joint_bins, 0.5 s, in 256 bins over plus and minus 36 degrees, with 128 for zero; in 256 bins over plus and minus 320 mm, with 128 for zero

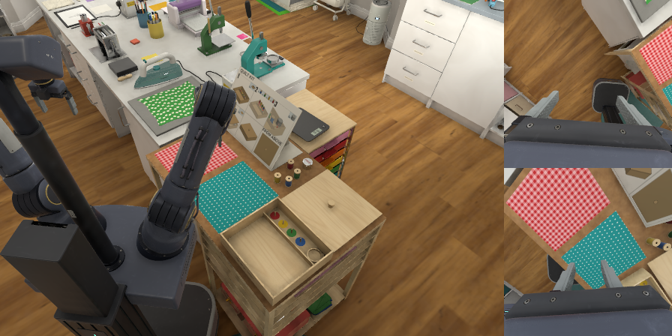R joints 8 25 13 102 -30 58 11, 464 -219 223, 0 0 -100, 17 -99 0, 48. L joints 5 14 -3 87 -20 77 -3, 461 351 333, 0 0 -100, 0 -100 0, 110. Torso joints 576. Base. Camera -479 -494 1156, 66 9 -74, 12 -99 0

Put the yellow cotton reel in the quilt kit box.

179 142 124 108 126 114 56 111 128 128 128 128 128 128 128 255 128 128 128 128
